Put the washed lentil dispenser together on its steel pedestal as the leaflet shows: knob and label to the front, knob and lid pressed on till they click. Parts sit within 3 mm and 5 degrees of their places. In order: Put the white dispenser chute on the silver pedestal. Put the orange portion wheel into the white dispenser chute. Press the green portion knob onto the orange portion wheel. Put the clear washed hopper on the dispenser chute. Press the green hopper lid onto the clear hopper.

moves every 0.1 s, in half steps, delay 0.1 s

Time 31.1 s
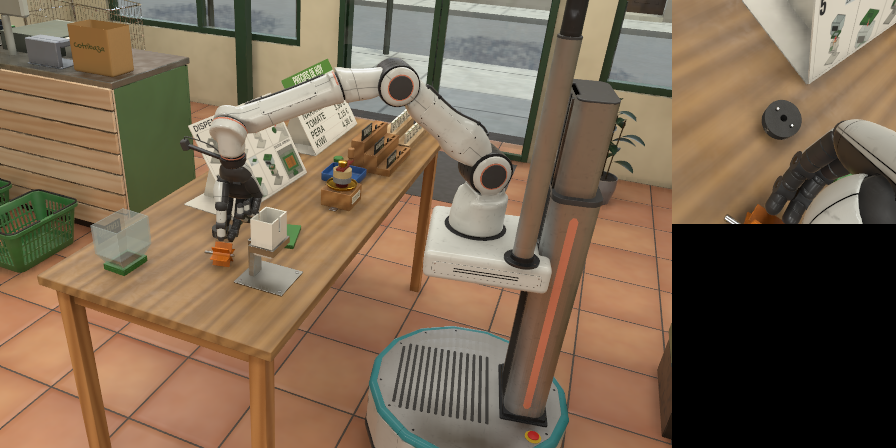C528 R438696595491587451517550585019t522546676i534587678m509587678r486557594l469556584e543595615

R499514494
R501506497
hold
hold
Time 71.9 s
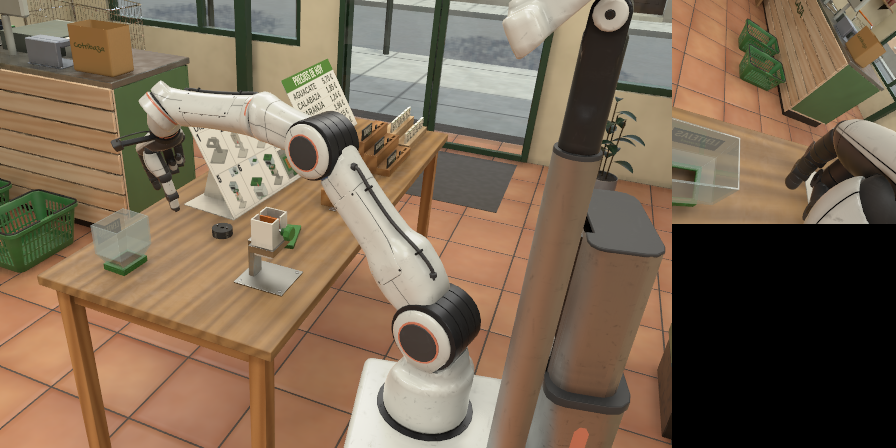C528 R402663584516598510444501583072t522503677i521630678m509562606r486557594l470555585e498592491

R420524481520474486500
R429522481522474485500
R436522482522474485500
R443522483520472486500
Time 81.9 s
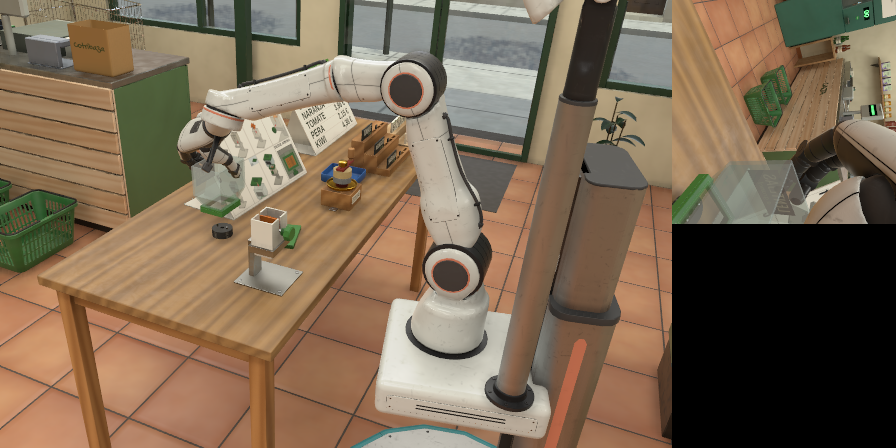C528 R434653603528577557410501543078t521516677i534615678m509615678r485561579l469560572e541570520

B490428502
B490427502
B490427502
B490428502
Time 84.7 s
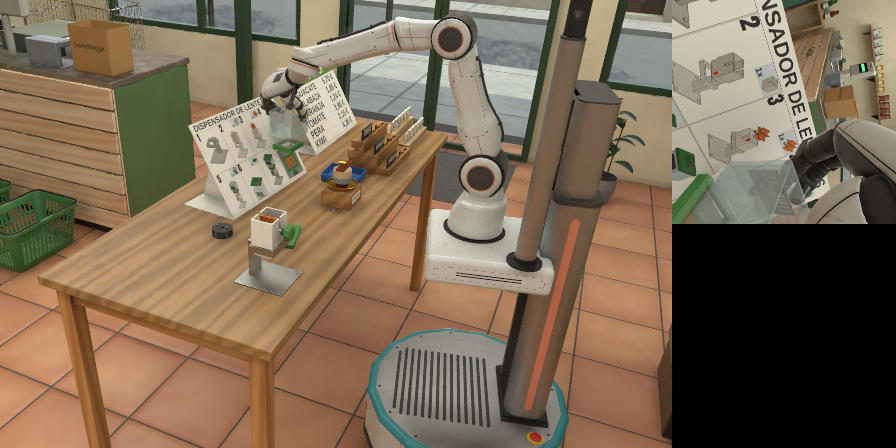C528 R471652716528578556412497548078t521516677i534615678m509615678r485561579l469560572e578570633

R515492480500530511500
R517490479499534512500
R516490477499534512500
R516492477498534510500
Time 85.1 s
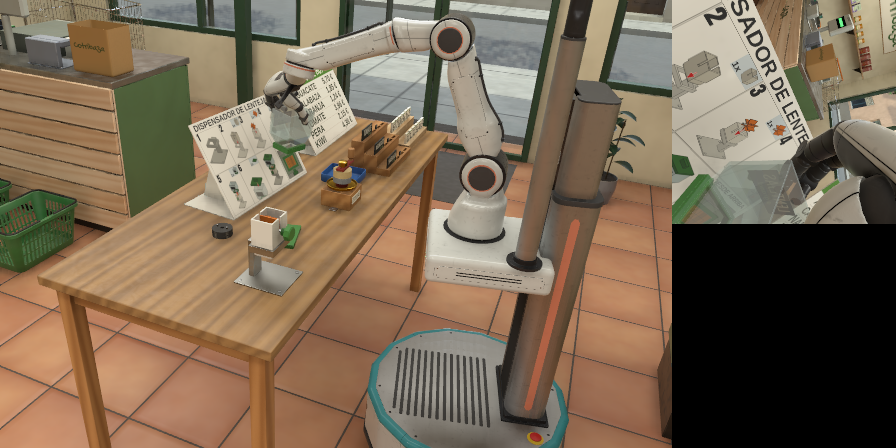C528 R475651711533582548426490567078t521516677i534615678m509615678r485561579l469560572e577570632

R519492474498536510500
R519494474496536511500
R518492472495536509500t502533495m499484498
R519492470493536510500
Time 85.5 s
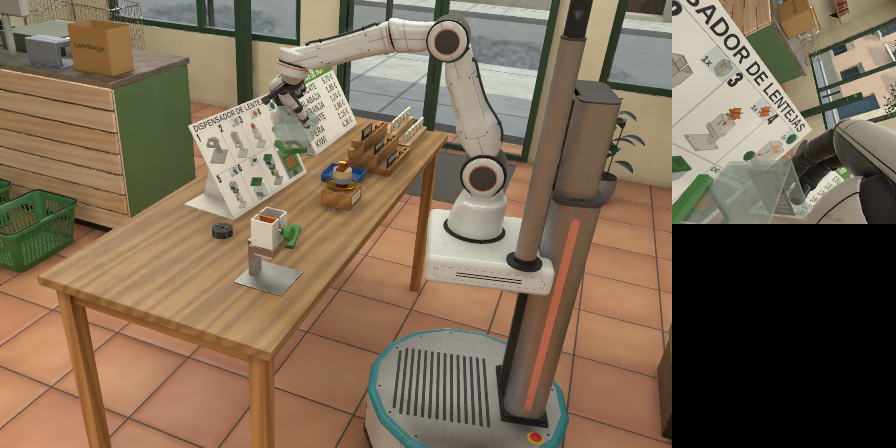C528 R479650706536586537447486584078t521516677i534615678m509615678r485561579l469560572e574571631

R520490467493534510500
R522492466492534508500
R521492464492536508500
R521492462491536509500
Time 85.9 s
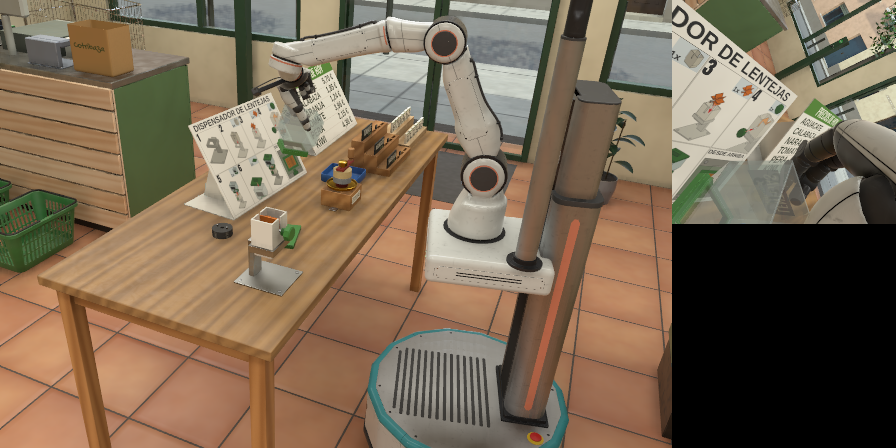C528 R483649698537590523472487595078t521516677i534615678m509615678r485561579l469560572e572572630

R522490462491534509500
R523492459490534507500
R523492457488534507500
R523492453488534507500
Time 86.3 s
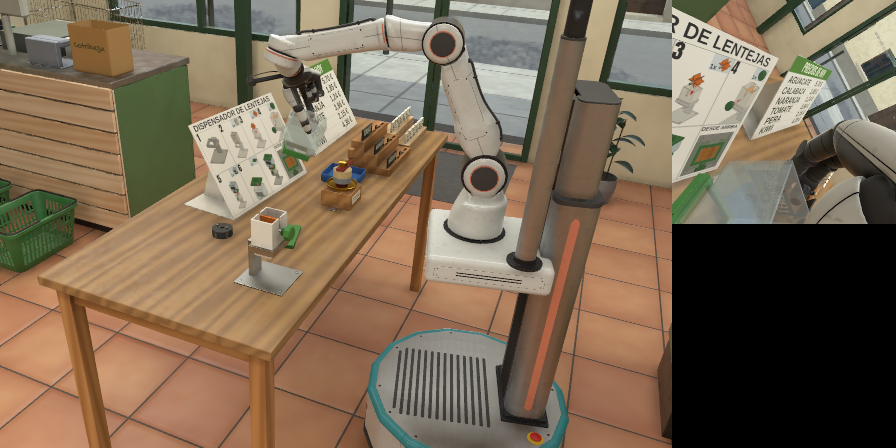C528 R487647688534594508499492600078t521516677i534615678m509615678r485561579l469560572e571572629

R524490450487534506500
R523490448487536506500
R520490447485534506500
R521490443485534506500
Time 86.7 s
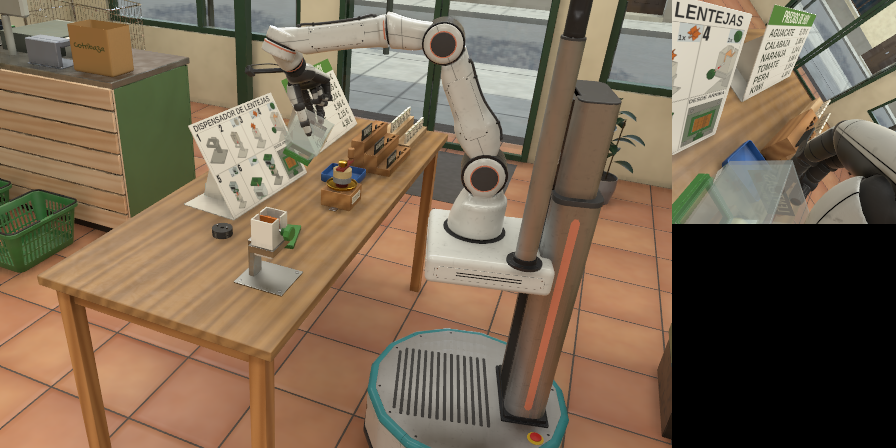C528 R491646678529596494522499598078t521516677i534615678m509615678r485561579l469560572e571572629

R523488437485534505500
R520488436485534505500
R518490433484534503500
R517490429484532503500
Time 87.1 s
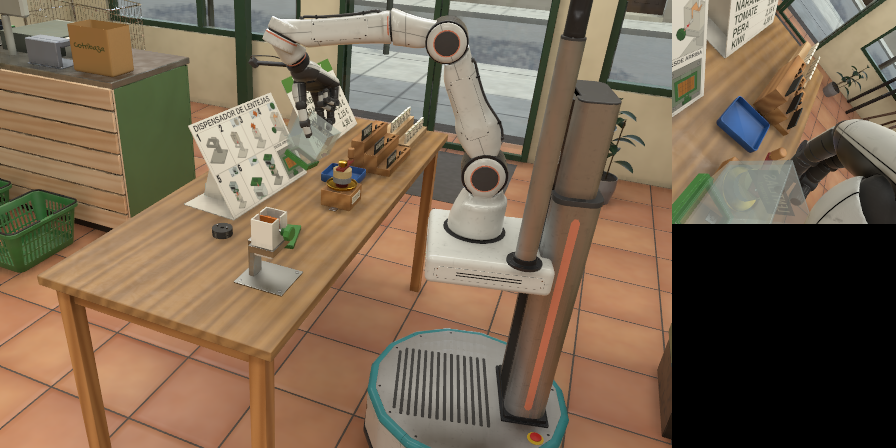C528 R495644662519595477549511586078t521516677i534615678m509615678r485561579l469560572e573571628

R513488426482532504500
R512488423481534502500
R510488419481534502500
R507486416483532501500
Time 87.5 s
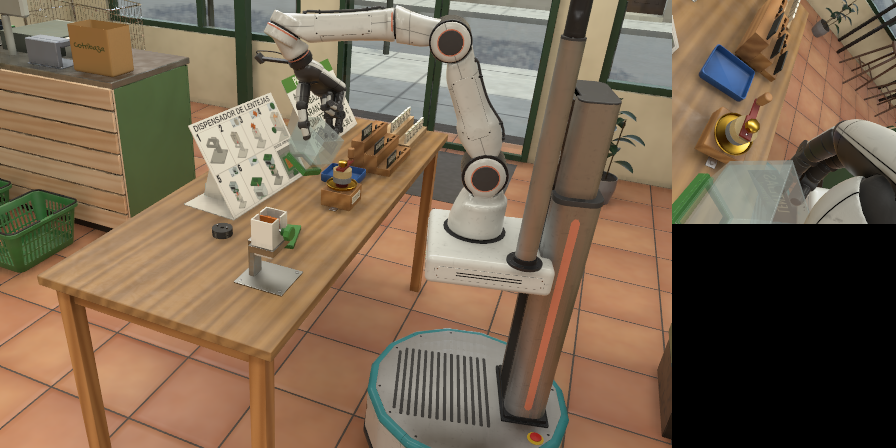C528 R497642647510593464567520572078t521516677i534615678m509615678r485561579l469560572e575571627

R502484411482534499500
R497486409479532498500
R492486407479532498500
R487484407481532497500
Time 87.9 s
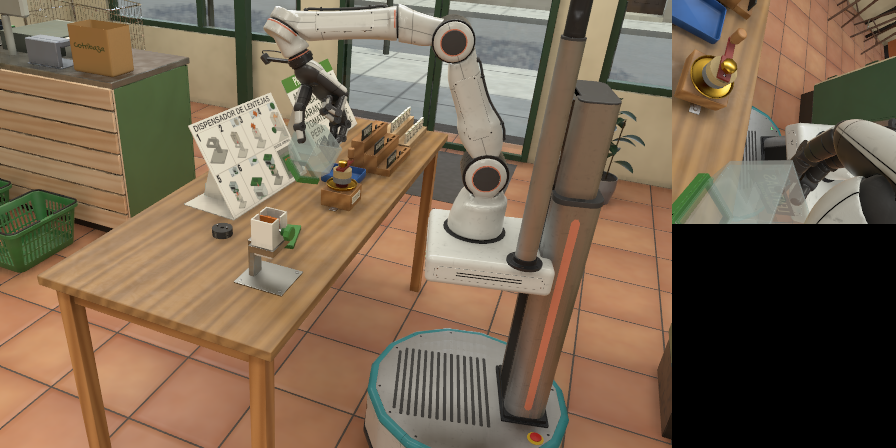C528 R496639625498588452584528547078t521516677i534615678m509615678r485561579l469560572e576570625

R480482406481532496500
R475480404481534496500
R469482406482532495500
R464482409482532493500
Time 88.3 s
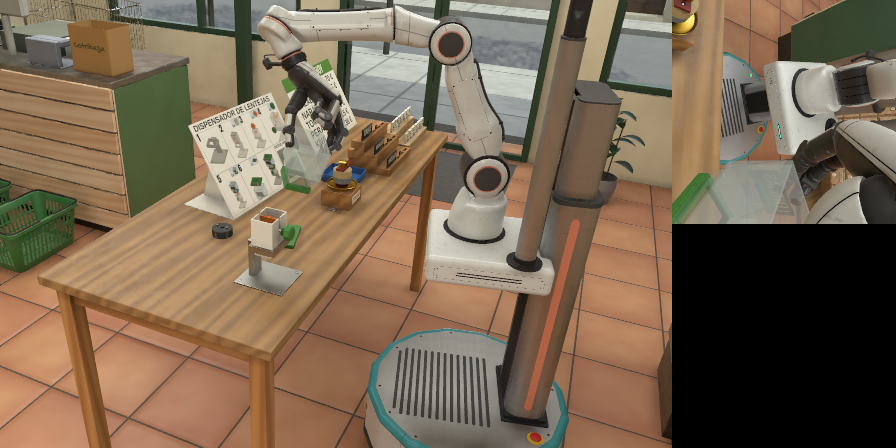C528 R491635604488582445594528521078t521516677i534615678m509615678r485561579l469560572e573571624

R460484415481532491500
R456484421483532490500
R453486429484532489500
R455490439486532489500
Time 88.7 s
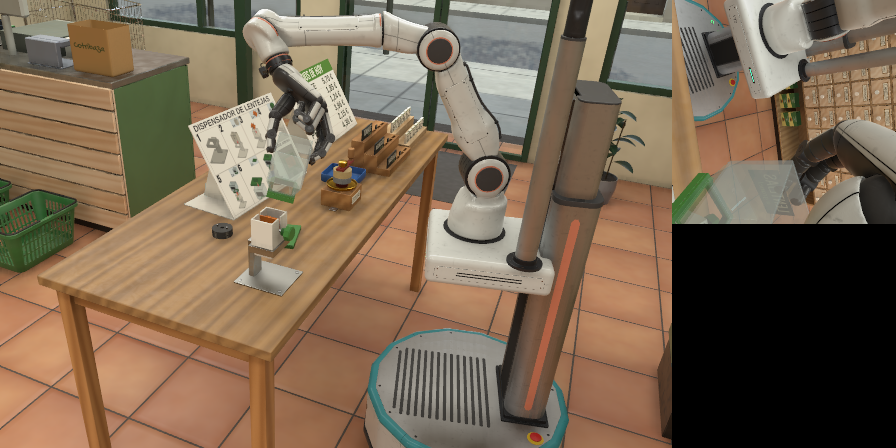C528 R481632586481578441598520495078t521516677i534615678m509615678r485561579l469560572e566575622

R458494451486530489500
R464498459488530488500
R472504471490528487500
R482506484491522489500
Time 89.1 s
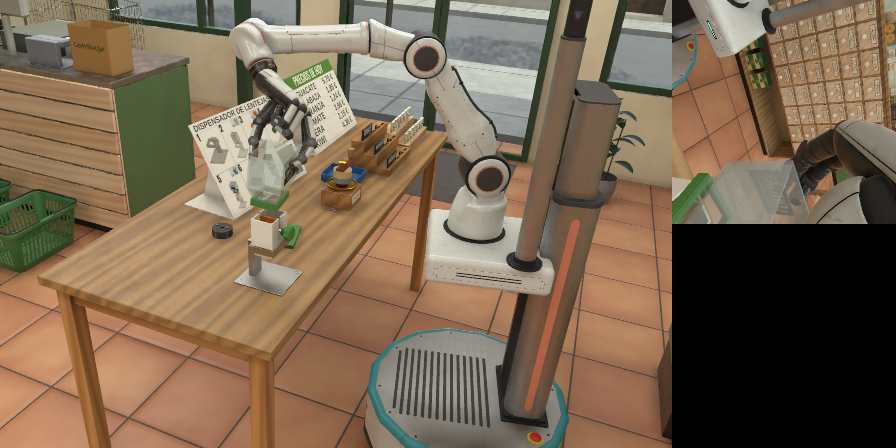C528 R472632575477578441596507472078t521516677i534615678m509615678r485561579l469560572e558579621

R490506493492518492500
R495508498495514493500
R500504500497508497500
hold
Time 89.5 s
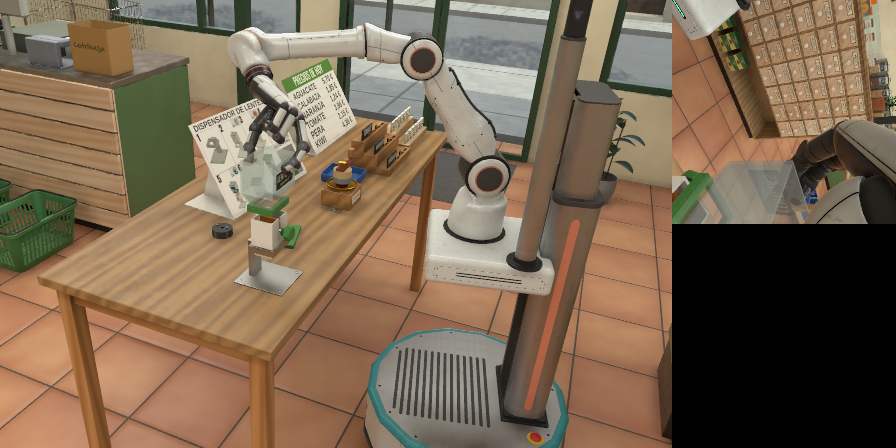C528 R469634573476578442592499461078t521516677i534615678m509615678r485561579l469560572e557580621

hold
hold
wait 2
R502496504
R502498505
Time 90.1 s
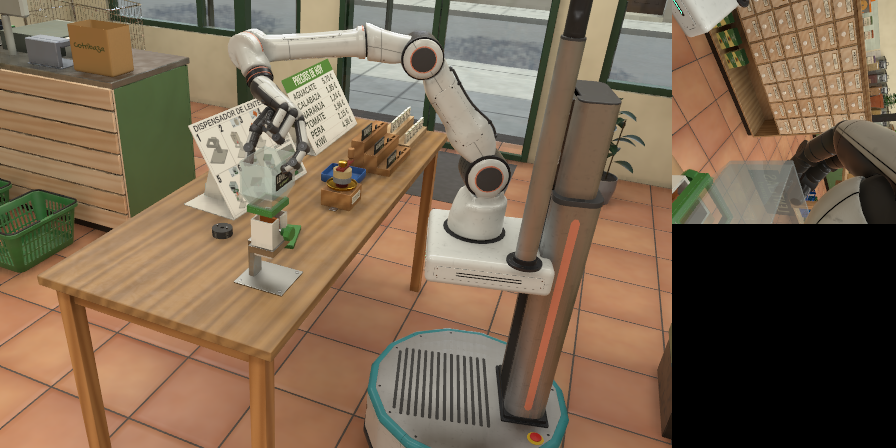C528 R469635573475577441592499460078t521516677i534615678m509615678r485561579l469560572e557580621

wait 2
R503496501
hold
R503502503
R505512502497498499500
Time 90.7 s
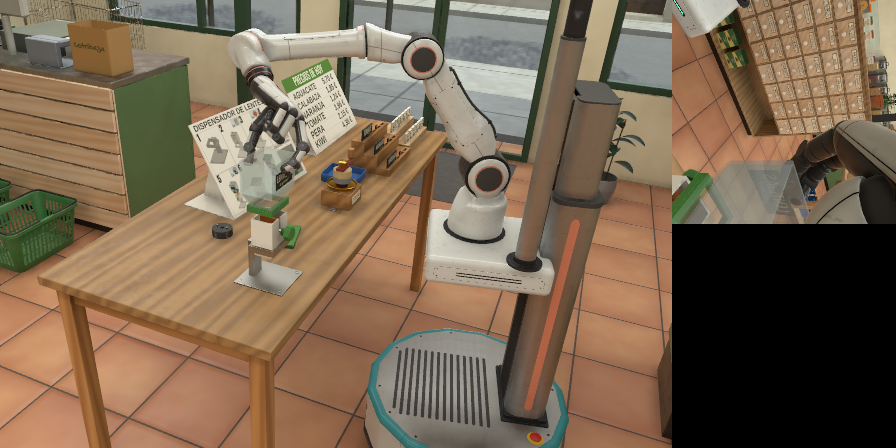C528 R469635573475577441592500460078t521516677i534615678m509615678r485561579l469560572e557580621

R505516502
R503516503
R503508503
R502502504
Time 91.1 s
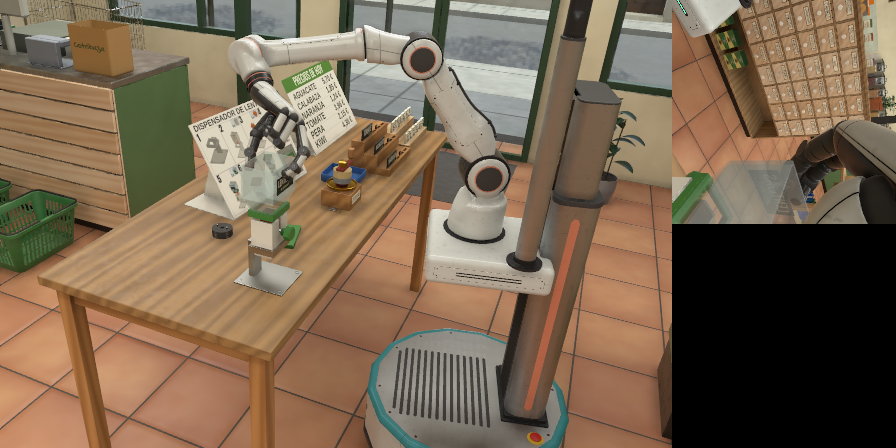C528 R470638573476576440592498461078t521516677i534615678m509615678r485561579l469560572e557580622

hold
hold
hold
R504498500502500499500
R504500498
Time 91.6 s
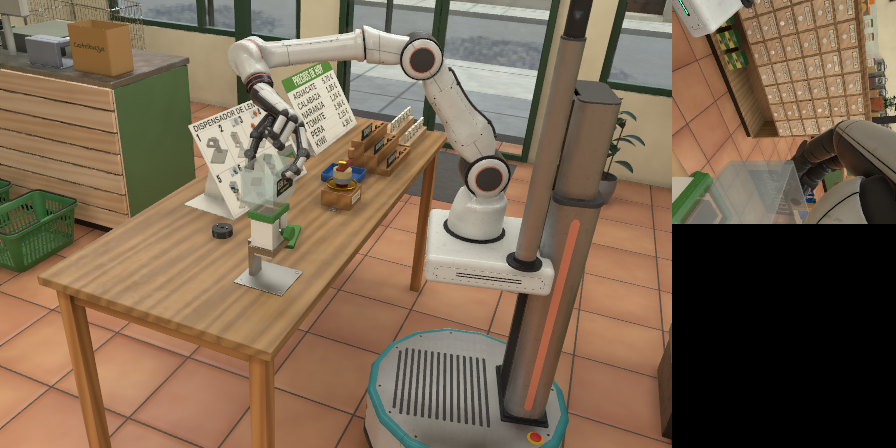C528 R470639574476577440592499461078t521516677i534615678m509615678r485561579l469560572e556580622

R502504499
R503506501
R503506501
R503506501
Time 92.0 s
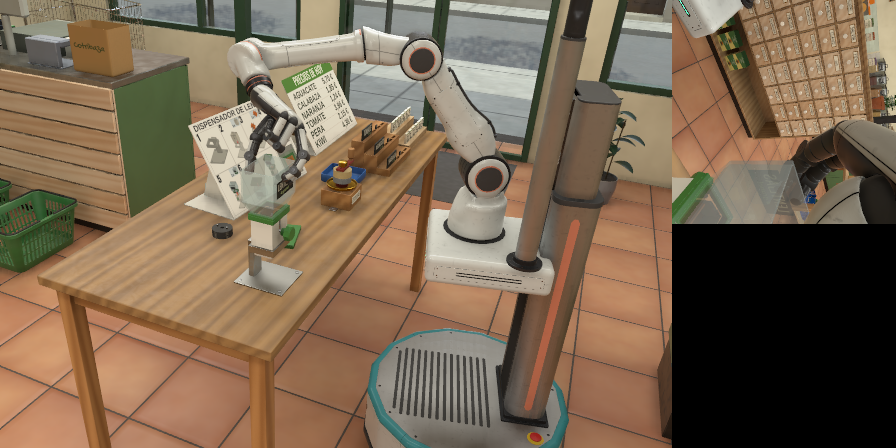C528 R470640573476577441592498461078t521516677i534615678m509615678r485561579l469560572e556580621

R503512503
R503514503
R503508501
hold
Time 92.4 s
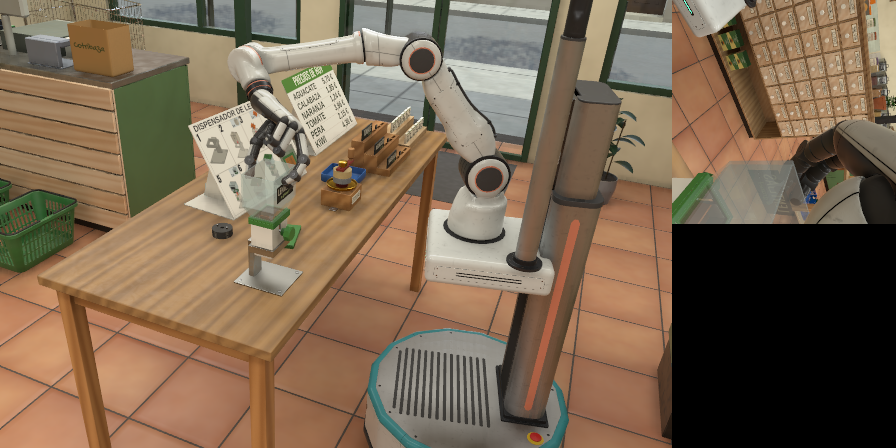C528 R470643573476577441592498461078t521516677i534615678m508615678r485561579l469560572e556580621

hold
Rt501517498i500492499m500492498
Rt501500500i500500501m500499500
Rt500499500i500501500m500501500
Rt500499500i500502500m500502500
Rt500499500i500502499m500502500
R503500501t500498500i500503500m500503500
Rt500492500i500508500m500508500r500498505l501498504
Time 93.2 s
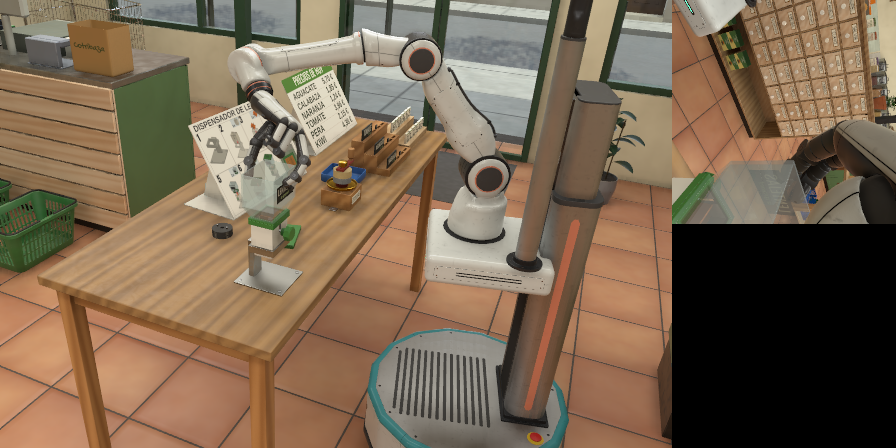C528 R470643573476577441592498461083t521513677i534618678m509618678r485561579l469560572e556581621

Rt500489500i500512500m500512500l500498504
Ri500509500r500497510l501497508
Rt500496500r500499506l500499505
Rr500500505l500500504
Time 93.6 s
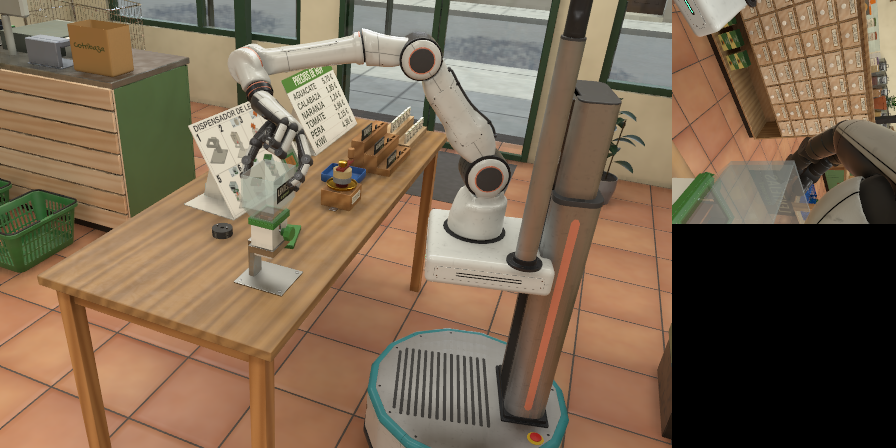C528 R470643573476577441592498461105t521503677i534630678m509630678r486558587l469557579e556580621

Rr500500503l501500502
R501488502r500500503l501500502
R503472501r500500503l501500502
R503456503r500499502l500500502
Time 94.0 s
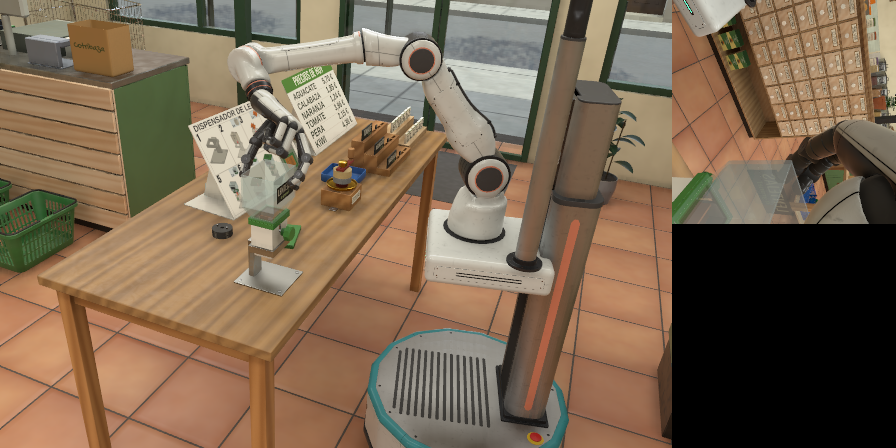C528 R470642573476577441592498461106t521502677i534630678m509630678r486558592l469557582e556581621

R503444503
R503454501r500499501l501499501
R503478501l501499501
R502496499
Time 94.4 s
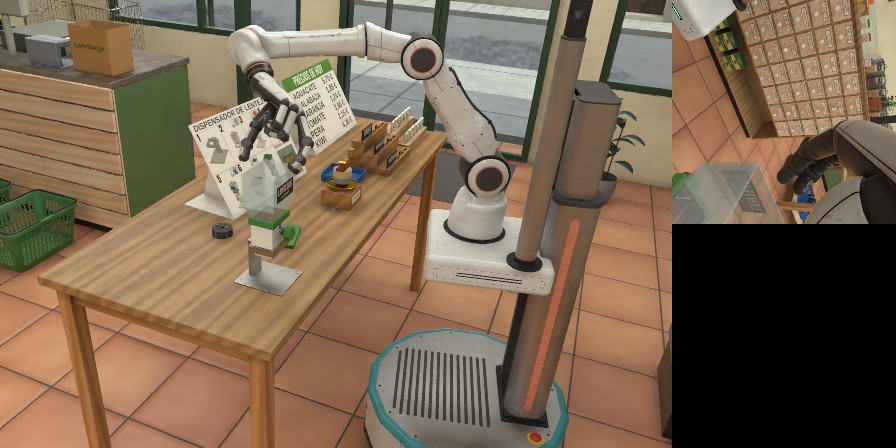C528 R470632573476577441592499461106t521502677i534630678m509630678r486557594l470556584e557580621

hold
hold
Ri499501500m500499499
Rt500496500i496506500m499482496
Rt500489500i492512500m498450474
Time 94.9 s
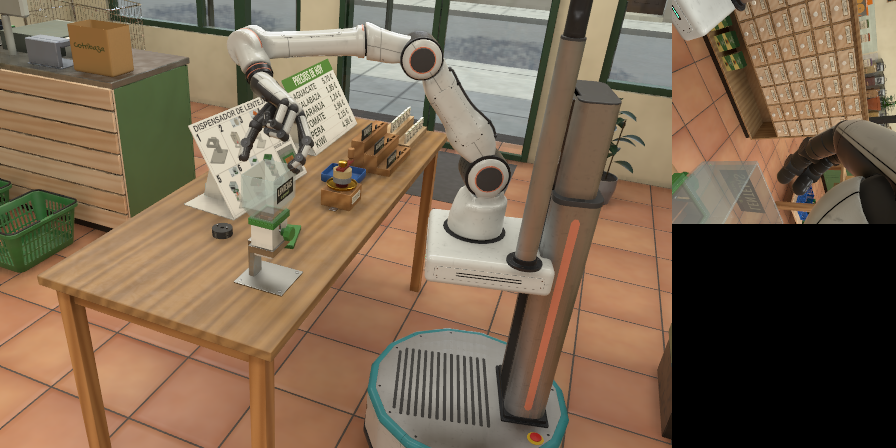C528 R470632573476577441592498461106t521502677i534630678m509630678r486557594l470556584e557580621

Rt500485499i491514499m499441448
Rt501487498i492510498m501455436
Ri495506498
Ri498503499
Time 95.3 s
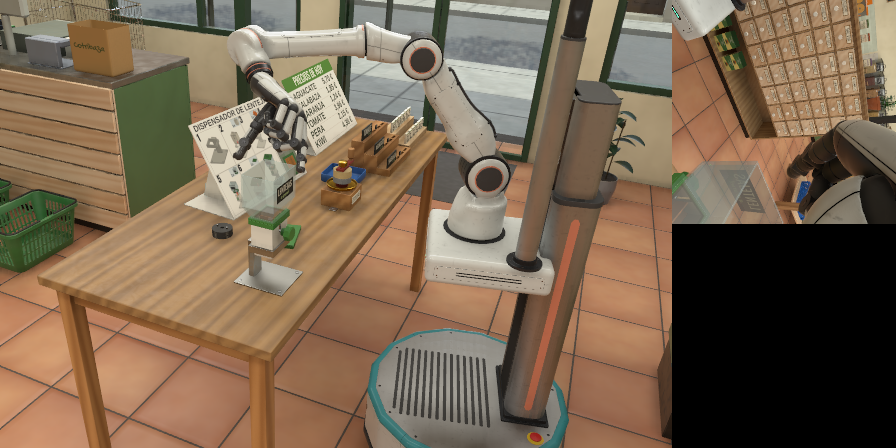C528 R470632573476577441592498461097t521488676i524646677m507567626r486557594l470556584e557580621

Rm501499495
hold
hold
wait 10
R505498502500492504500t500511502i500496502
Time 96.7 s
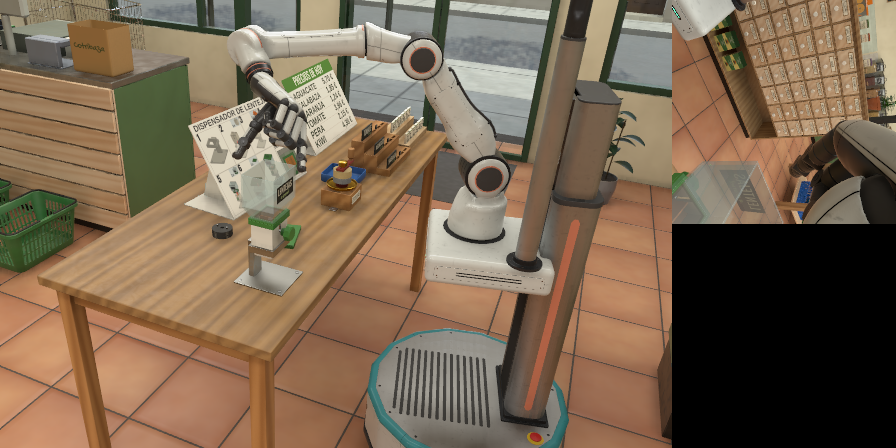C528 R470632573476577441592498461099t522485675i522649676m509561606r486557594l470556584e557580621

R509498500500486509500t500516502i500490502
R513500501501480513500t500517501i500490501
R515500500502474514500t499512500i499488500
R515500500503470516500t499511500i499488500
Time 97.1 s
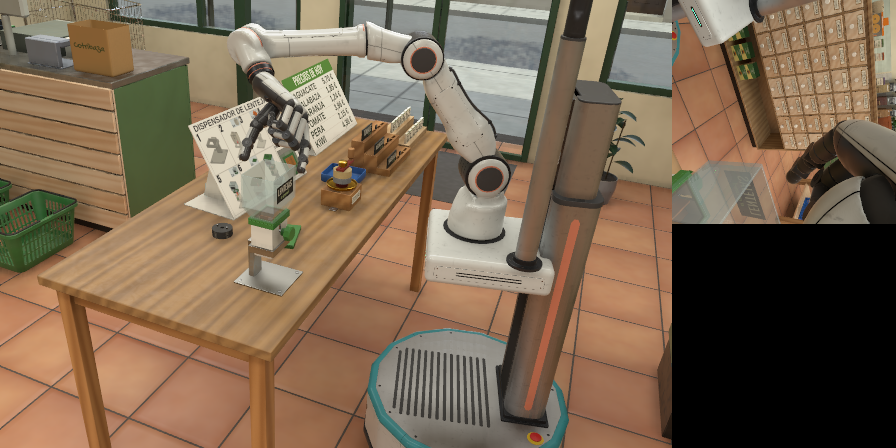C528 R472632573478575438596506472076t522502677i522638678m509561606r486557594l470555584e557580621

R516502502505468517500t500513500i500487500
R520502500505468517500t500514499i500487500
R520502500505468517500t500511498i500488500
R520500500507468516500t500508494i500487495
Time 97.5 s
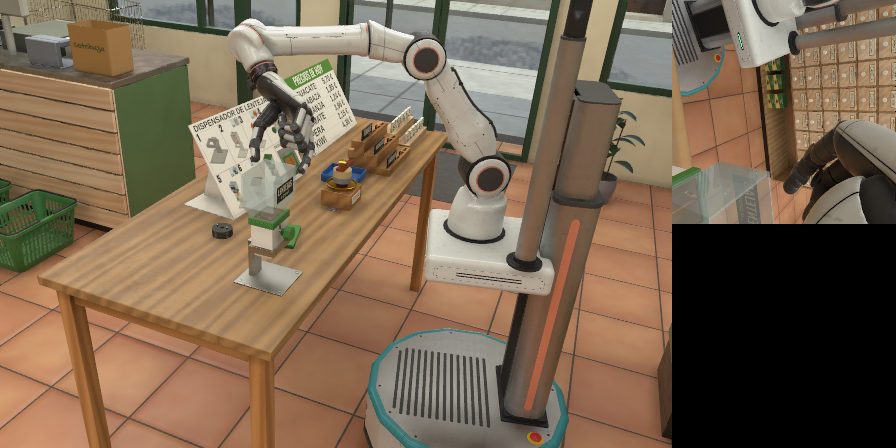C528 R475633573482574435598520496052t521518676i521621678m509561606r486557594l470555584e558580619

R520500500507466516500t500508488i500488488
R522500499507466516500t501508485i502488481
R521500502509468516500t500503492i502489484
R521500502509468516500t501505490i502490491
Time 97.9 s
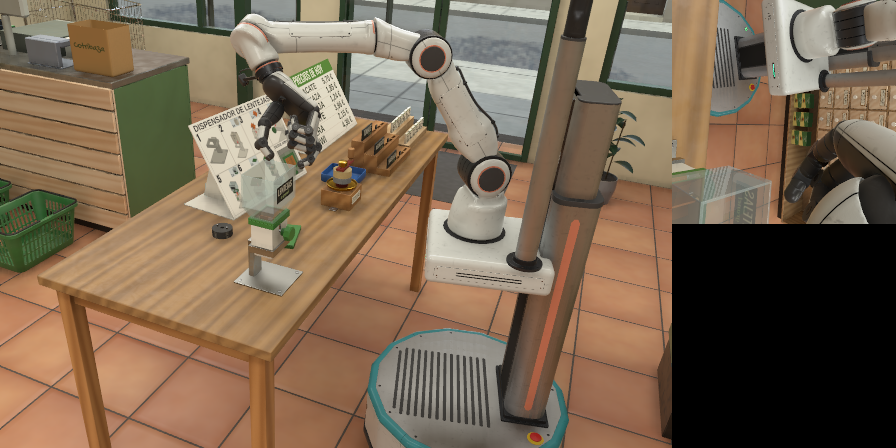C528 R479633573489575435592532521032t522529662i522603662m509561606r486557594l470555584e560578616

R521500502510468517500t502509493i501497497
R523498503510468517500t502510494i501496499
R524498505512468517500t499499502m500500499
R522498506512468517500t499502502i501492498m500500496r500501497l500500498
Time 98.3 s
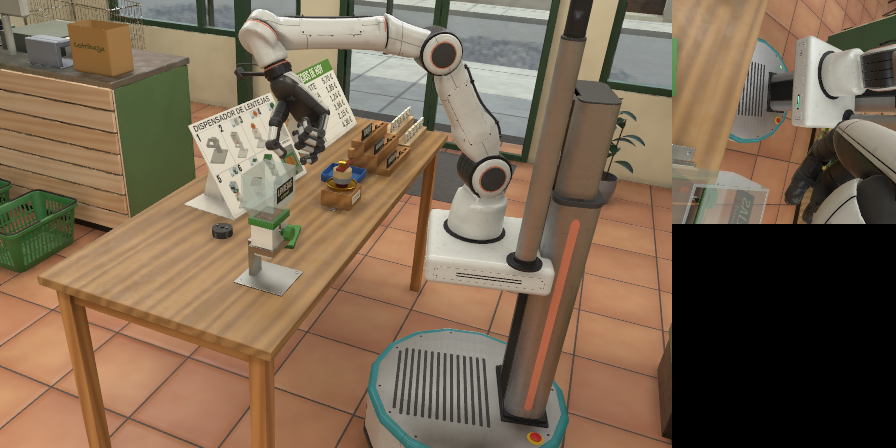C528 R484634573494578438579542545019t524538655i524596656m509561606r486557594l470555584e565575614

R520500506514468516500t500498499i500498500m500501500r500501500l500500501
R520500506514470516500r500500501l500500501
R520500506514470516500t501502498m500500502
R519500509515470515500t501505499i500497500r500499500l501500499
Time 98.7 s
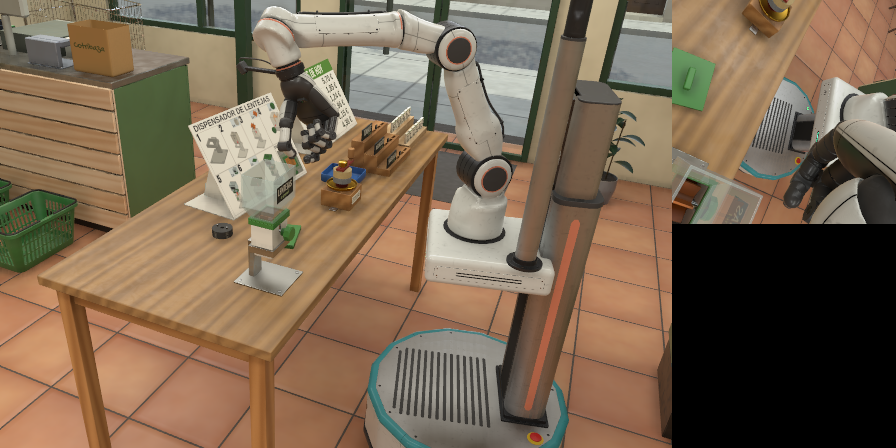C528 R488634575498583444560546565020t523536655i524593656m509562605r486557594l469555585e572572613

R520500511516468517500t501511497i501491497m500500496r500500496l501501496
R518500512515470515500t501502500i500501500m499500500r500500499l501500500
R518500512515470515500t500499501m500500501r500500501l500500501
R515502515518472516500
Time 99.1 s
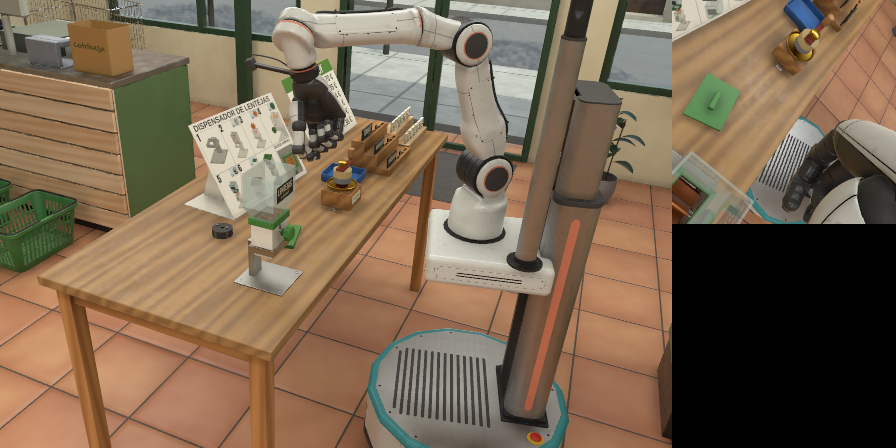C528 R492635577500588453537543582011t525543653i525590655m509562604r486557592l470556583e581569613

R515504515518472516500l500500501
R513506518519470513500t500499500
R511506519519472513500
R510508522519472513500
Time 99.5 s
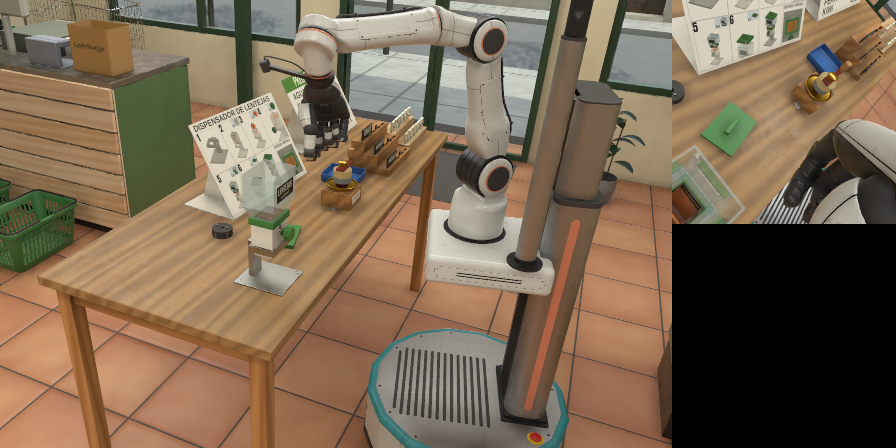C528 R494637581500594465512534593016t524540655i525593656m509562605r486557594l470556585e589567614

R508510523521472513500
R503512527522472514500
R501514528521472513500
R500516530523472512500
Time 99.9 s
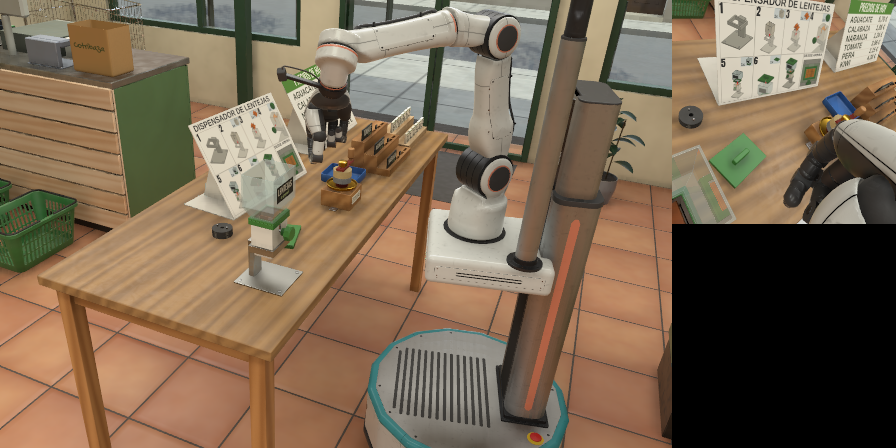C528 R495640587496598479488520597016t524540655i525593656m509562605r486557594l470556585e597565617

R496520530525472511500
R490524533524474509500
R489526535524474509500
R486530537523474507500
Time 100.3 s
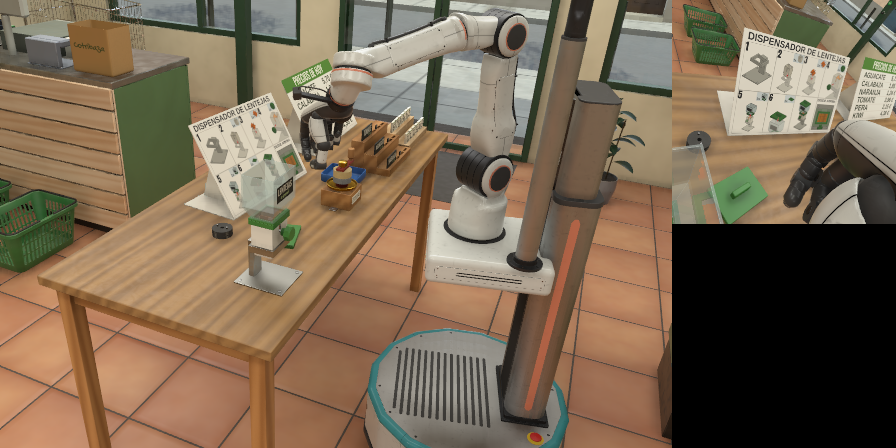C528 R493644594493600494468504595016t524540655i525593656m509562605r486557594l470556585e603565619

R484532538525474507500
R480536539526472504500
R478540538526472504500
R476546539525474502500
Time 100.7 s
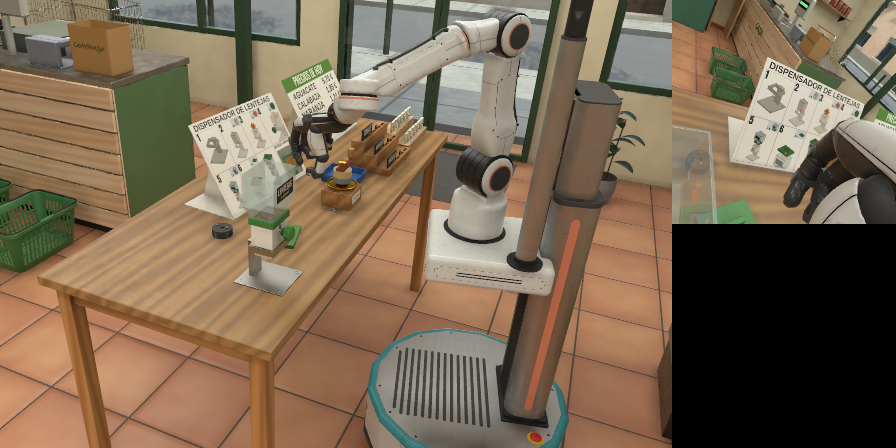C528 R488652604488599512447484583016t524540655i525594656m509562605r486557594l470556585e605564620

R474550540526474499500
R471552539525474498500
R472554536524472494500
R473558534523474492500
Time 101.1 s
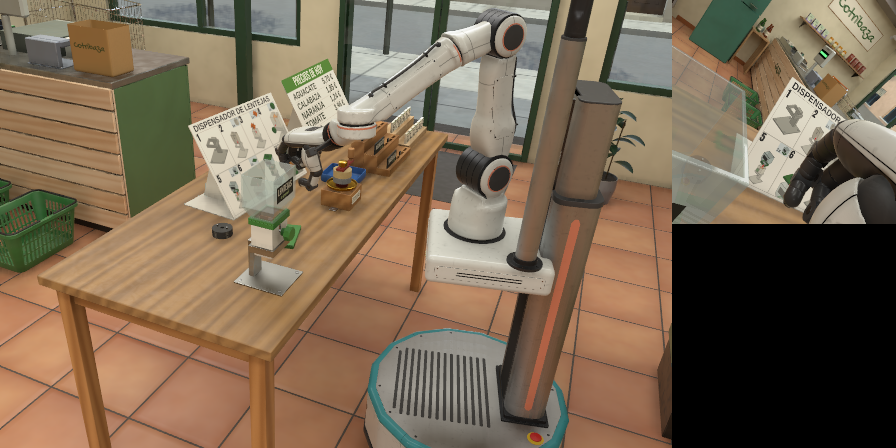C528 R483662611487596526432472568016t524540655i525594656m509562605r486557594l470556585e601565619

R472562534524474489500
R473564532522474486500
R475564527520474485500
R479564522516474482500
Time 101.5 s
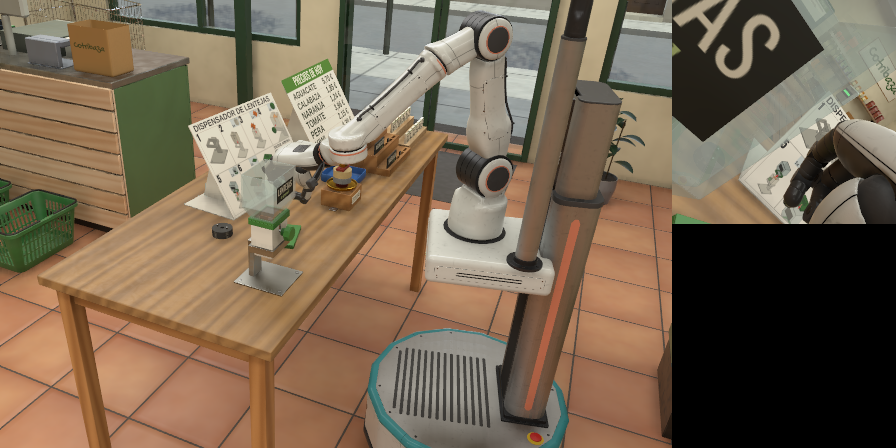C528 R476677619490591540416471545016t524540655i525594656m509562605r486557594l470556585e593566615

R480566520514474478500
R484564518512476477500
R486564513509478476500
R489554509506482478500
